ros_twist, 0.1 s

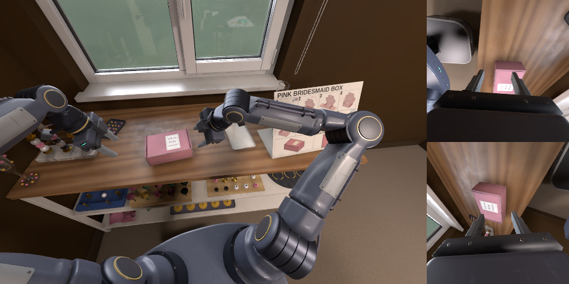R 443 -61 182, 37 44 -82, -91 -2 -42, 60. L 471 243 181, 10 -26 -96, 100 4 9, 61. Base. Head -14 50. Camera 47 -18 622, 62 -15 -77, -24 -97 0

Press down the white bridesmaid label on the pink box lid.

finished: true
